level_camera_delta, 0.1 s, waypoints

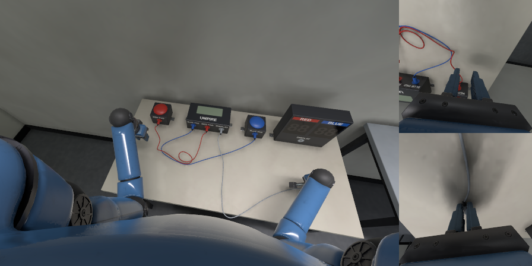R 524 853 203, 32 95 5, -17 0 99, 11. L -271 726 417, 4 98 21, -98 0 18, 28. Base. Camera 869, 0 85 52, 100 0 0

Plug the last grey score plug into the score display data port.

R500500499500500500491 L500500500500500500500 B500500500
